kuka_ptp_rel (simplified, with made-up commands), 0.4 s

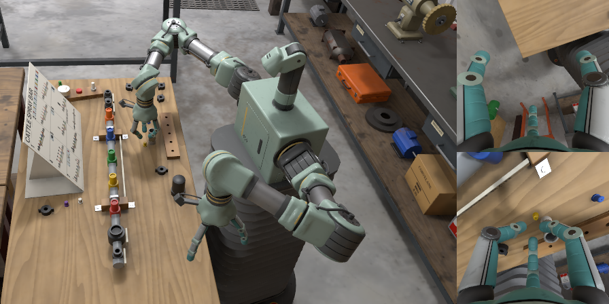R joints 102 71 -112 128 -122 95 8, 364 -341 954, 0 0 -100, -94 -34 0, 25, tips 0 -21 146, 18 11 146, -17 10 146. L joints 143 59 -115 111 -103 125 -85, 380 326 1215, 0 0 -100, 0 -100 0, 142, tips 0 82 147, 71 -41 147, -71 -41 147. Torso joints 399. Base. Camera 709 892 2154, -36 -61 -70, -91 39 13

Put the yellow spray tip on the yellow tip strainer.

R: PTP_REL {A1 -2.26, A2 -0.09, A3 -0.63, A4 -0.03, A5 -1.79, A6 -2.14, A7 -0.37}
R: GRIP(25.3)
L: PTP_REL {A1 0.07, A2 0.05, A3 0.03, A4 0.12, A5 0.01, A6 0.04, A7 0.07}
